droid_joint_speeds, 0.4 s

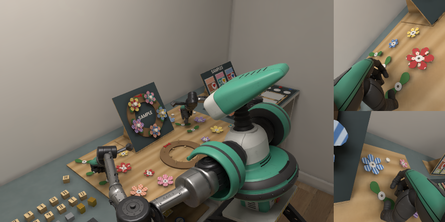R joints 86 57 -69 108 44 -94 82, 592 -278 36, 2 -1 -100, 80 -60 2, 18, tips 17 24 106, 17 70 108, 6 43 74, -10 40 66, -22 39 60. L joints 88 83 -72 113 78 -55 17, 547 329 43, 2 -1 -100, -96 27 -2, 18, tips 17 -24 106, 17 -70 108, 6 -44 74, -10 -40 66, -22 -39 60. Torso joints 147. Base. Camera -290 842 829, 60 -66 -45, -75 -67 -2

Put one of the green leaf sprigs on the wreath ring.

[-0.02, -0.04, -0.02, -0.04, -0.03, 0.03, -0.01, 0.82, 0.000, 0.000, 0.000, 0.000, 0.000, 0.000, 0.000, 0.000, 0.000, 0.000, 0.000, 0.000, 0.000, 0.000, 0.000, -0.04, 0.00, -0.02, 0.02, -0.04, 0.05, 0.01, 0.81, 0.000, 0.000, 0.000, 0.000, 0.000, 0.000, 0.000, 0.000, 0.000, 0.000, 0.000, 0.000, 0.000, 0.000, 0.000, 0.000, 0.000, 0.000, 0.000]
